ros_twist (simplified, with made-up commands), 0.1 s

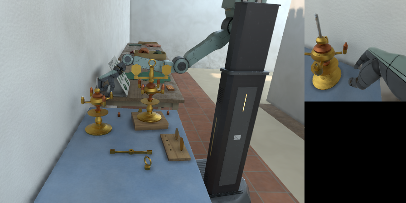R 57 805 157, -37 10 -92, 17 99 3, 22, tips 19 28 149, 20 85 150, 8 53 87, -14 48 80. Base. Camera -1229 831 602, 91 -23 -35, -23 -97 5

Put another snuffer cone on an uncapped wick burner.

twist: {linear: {x: 0.077, y: -0.146, z: -0.159}, angular: {x: -0.03, y: -0.21, z: 0.50}}
gripper: {position: 0.022}
thumb: {thumb_x: 0.000, thumb_y: 0.000, thumb_z: 0.000}
index: {index_x: 0.000, index_y: 0.000, index_z: 0.000}
middle: {middle_x: 0.000, middle_y: 0.000, middle_z: 0.000}
ring: {ring_x: 0.000, ring_y: 0.000, ring_z: 0.000}
cmd_vel: {linear: {x: 0.000, y: 0.000}, angular: {z: 0.00}}
